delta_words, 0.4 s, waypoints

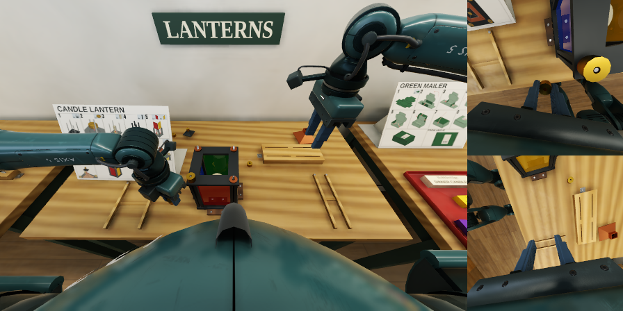R 200 261 292, 0 100 0, 0 0 100, 38. L -177 416 201, 0 100 0, 92 0 -39, 22. Base. Head 0 49. Camera 563, 0 75 66, 100 0 0

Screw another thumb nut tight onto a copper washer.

R right 0 L right 56 up 90 away 9 ccw 16 close 22 B500500500
